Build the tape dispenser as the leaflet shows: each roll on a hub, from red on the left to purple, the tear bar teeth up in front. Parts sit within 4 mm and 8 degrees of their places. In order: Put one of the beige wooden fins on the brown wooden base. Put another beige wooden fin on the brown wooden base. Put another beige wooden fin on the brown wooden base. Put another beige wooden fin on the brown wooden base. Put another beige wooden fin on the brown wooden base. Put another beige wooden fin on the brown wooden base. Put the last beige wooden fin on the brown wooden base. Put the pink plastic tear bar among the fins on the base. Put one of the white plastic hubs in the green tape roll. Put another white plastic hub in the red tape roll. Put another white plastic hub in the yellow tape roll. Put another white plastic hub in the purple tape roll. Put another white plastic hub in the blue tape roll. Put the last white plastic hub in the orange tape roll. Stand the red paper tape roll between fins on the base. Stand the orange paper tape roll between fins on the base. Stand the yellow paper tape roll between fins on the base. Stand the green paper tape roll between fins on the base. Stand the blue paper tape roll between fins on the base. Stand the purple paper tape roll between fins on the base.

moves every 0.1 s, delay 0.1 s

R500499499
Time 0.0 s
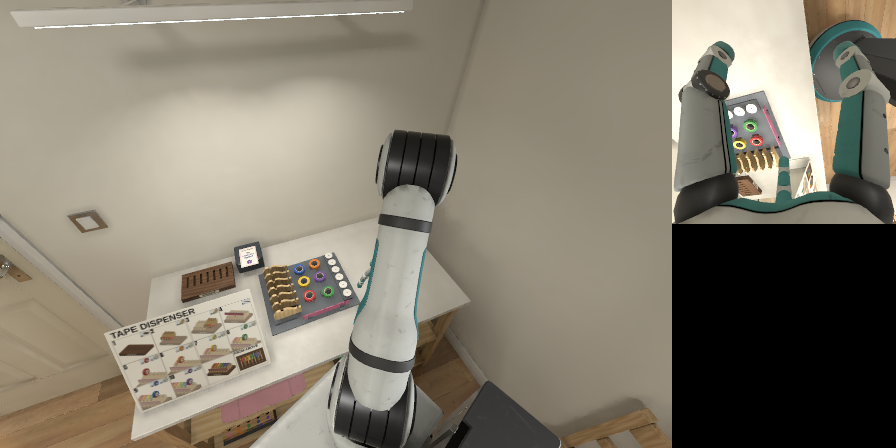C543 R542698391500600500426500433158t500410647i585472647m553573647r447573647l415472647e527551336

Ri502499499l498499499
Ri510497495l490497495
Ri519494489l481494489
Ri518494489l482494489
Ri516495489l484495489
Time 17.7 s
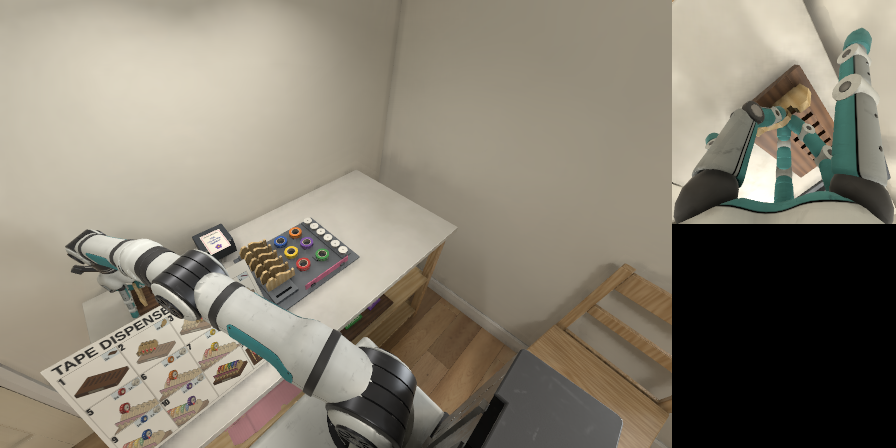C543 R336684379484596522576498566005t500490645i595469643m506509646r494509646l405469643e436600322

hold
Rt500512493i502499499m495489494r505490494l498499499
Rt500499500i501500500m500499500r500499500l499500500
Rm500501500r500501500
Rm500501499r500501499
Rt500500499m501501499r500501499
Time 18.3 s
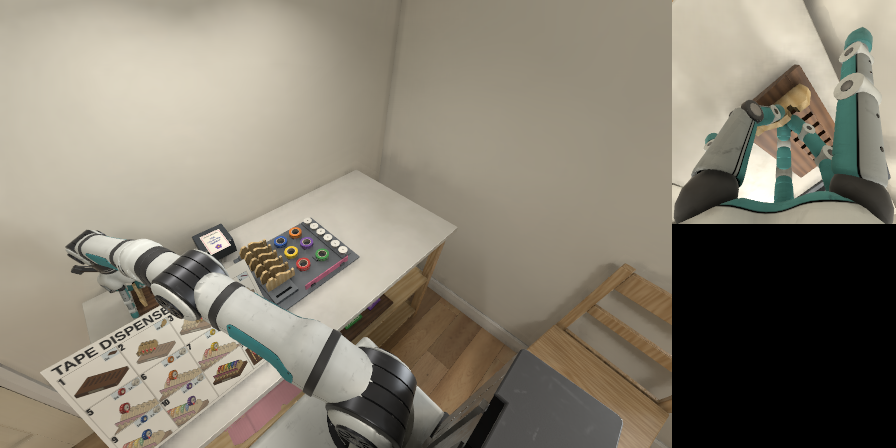C543 R336684379484596522575498566008t500487646i595469643m507510647r493510646l405469643e436600321

Ri502499499m501501499r499501499l498499499
Rt500498500i504498497m502502500r499501500l496498497
Rt500498500r499501500
R502492500i503499498l497499498
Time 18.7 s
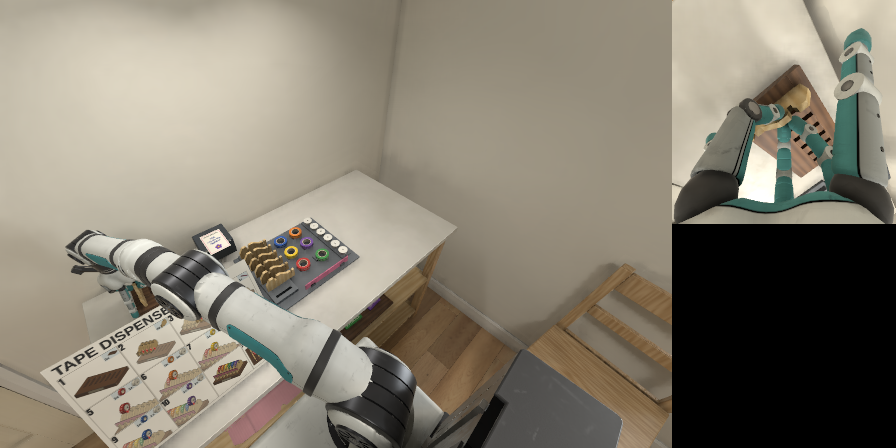C543 R336684379484596522575498566012t500487646i596468643m508512646r492511646l404468643e436600321

R502479500t500499500i508498494r499501500l492498494
R509474502500496500500t500499501i510497492r499501501l490497492
R522480506499490500500t500498501i509498493r499501501l491498493
R533487509499486500500i509498493r499501501l491497493
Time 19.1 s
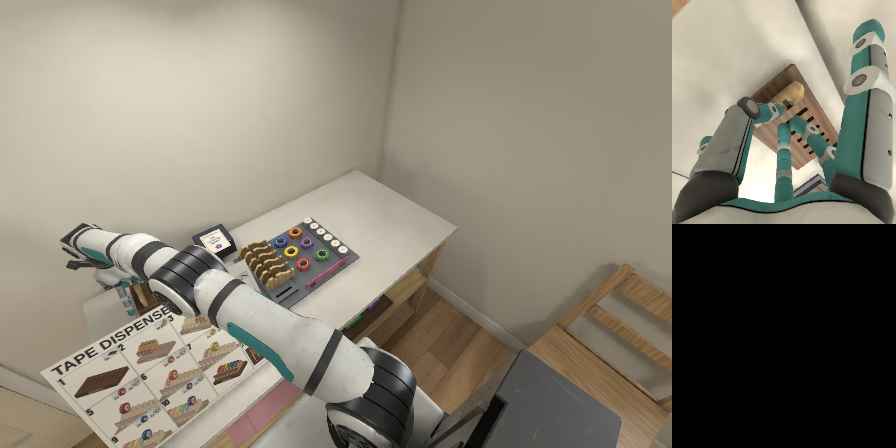C543 R337678380483596522574497567015t500485646i603466637m509513646r491512646l397466637e437595321

R542491512500483500500i506498495m501501500l494498495
R551495514500478500500l496499496
R558498516499474499500i501499498
R561499517499473499500
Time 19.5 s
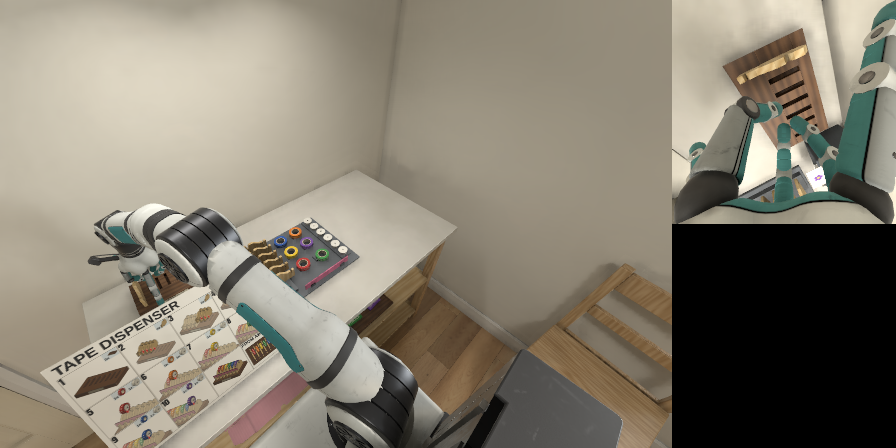C543 R354674385478596517554498584017t500483647i612464630m510513646r491513647l389464631e448575324

R560499518499473500500i503499498
R560499518499474500500
R560499517500473499500i503499497
R559499517500473499500
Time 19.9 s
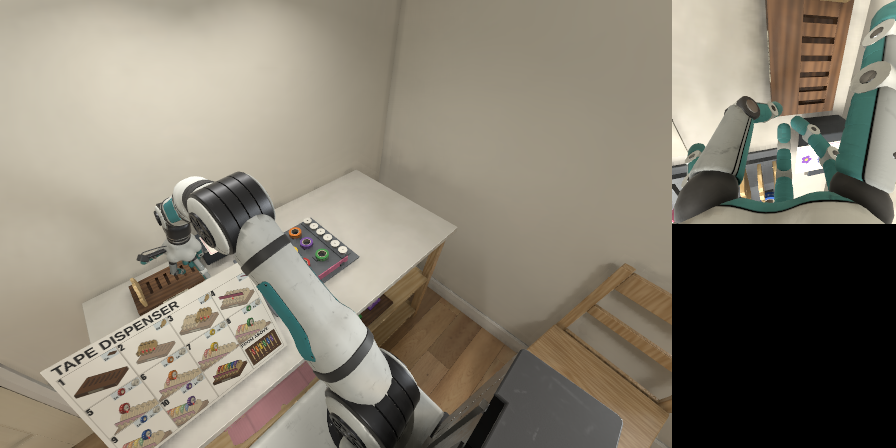C543 R380674392474596506517498599017t500483647i611463630m510514646r491513647l388464629e462563329

R559499517499473499500l499500500
R560500517499473499500
R560500513500474499500
R561499507500476499500
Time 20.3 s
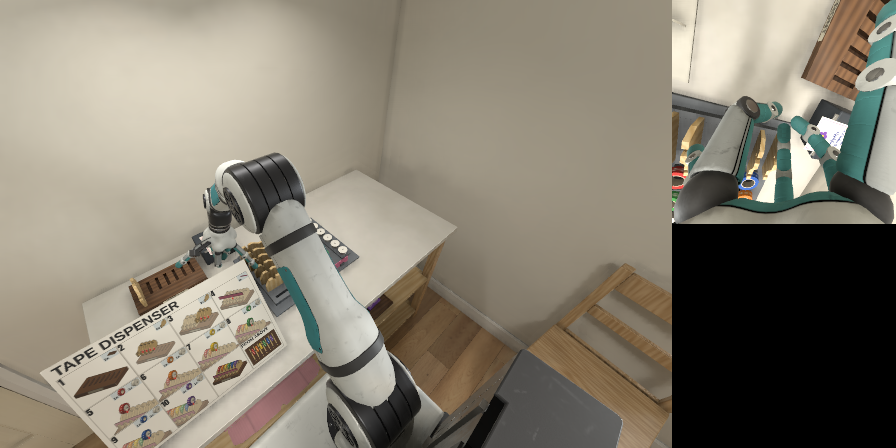C543 R405674399474596495476499597017t500483647i613463629m510514646r491513647l386463629e474559334

R560499498500479499500
R560499490499482499500
R557499483499484499500
R554500480500486500500
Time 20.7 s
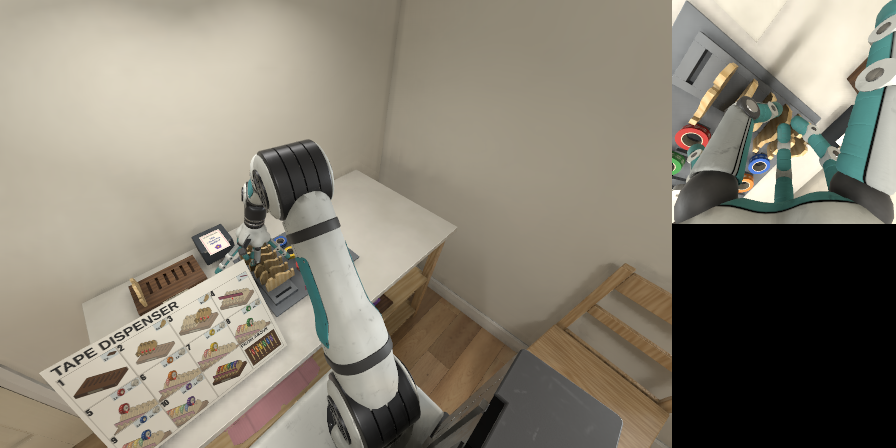C543 R431674398477596487447499585017t500483647i613463629m510514646r491513647l387464629e485553334

R543505482500490500500
R527511489500494499500
R512512495
R504507498500499499500
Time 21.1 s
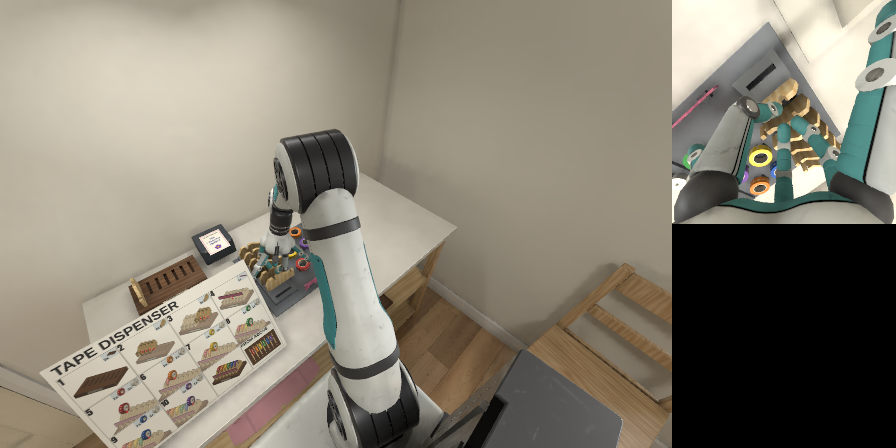C543 R449677391479596484434499576017t500483647i613463629m510514646r491513647l387464629e492549332

R501501499
hold
hold
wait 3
R500500499
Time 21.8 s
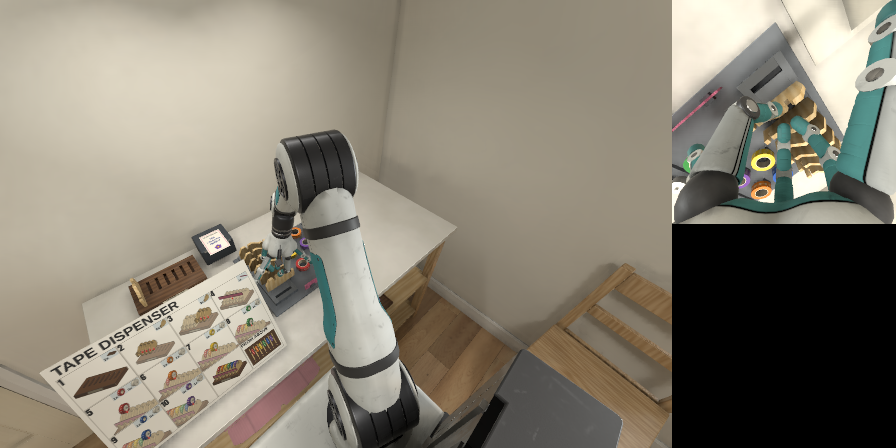C543 R450679391480597483434499575017t500483647i613463629m510514646r491513647l387464629e492549332

hold
hold
hold
R501505499499499500500
R501511499
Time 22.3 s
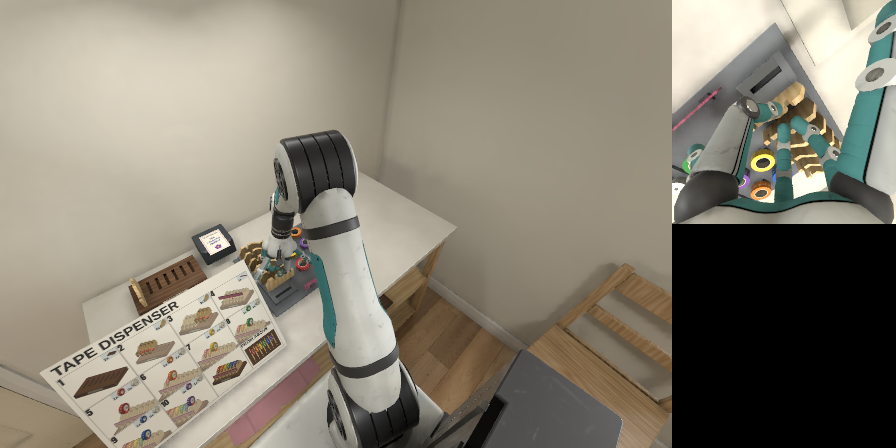C543 R450679391480597483434499575017t500483647i613463629m510514646r491513647l387464629e492549332

R500513499
R500511499
R501506499
hold
